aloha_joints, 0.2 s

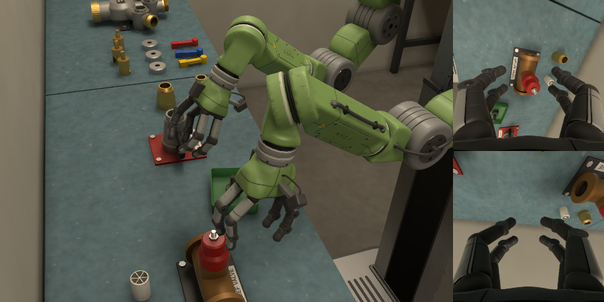R joints -18 -1 43 86 137 114 60, 601 -48 204, 56 9 -82, -16 99 0, 39, tips 19 -28 146, 18 28 146, -18 27 147, -18 -28 147. L joints 7 -3 72 57 121 146 -58, 569 263 231, 23 4 -97, 96 13 24, 74, tips 19 46 147, 18 -45 146, -18 -46 147, -18 45 147. Torso joints 737. Base. Camera 807 832 869, -26 -75 -61, -95 32 1
[0.125, -0.050, 1.252, 0.988, 2.111, 2.540, -1.010, 0.59, 0.019, 0.046, 0.147, 0.018, -0.045, 0.146, -0.018, -0.046, 0.147, -0.018, 0.045, 0.147, -0.322, -0.025, 0.753, 1.503, 2.393, 1.992, 1.045, 0.31, 0.019, -0.028, 0.146, 0.018, 0.028, 0.146, -0.018, 0.027, 0.147, -0.018, -0.028, 0.147, 0.737, 0.000, 0.000, 0.000]

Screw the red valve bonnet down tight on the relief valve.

[0.213, -0.219, 1.207, 1.282, 2.202, 2.416, -0.918, 0.60, 0.019, 0.046, 0.147, 0.018, -0.045, 0.146, -0.018, -0.046, 0.147, -0.018, 0.046, 0.147, -0.321, -0.037, 0.774, 1.482, 2.402, 1.974, 1.056, 0.31, 0.019, -0.028, 0.146, 0.018, 0.027, 0.146, -0.018, 0.027, 0.147, -0.018, -0.028, 0.147, 0.739, 0.000, 0.000, 0.000]
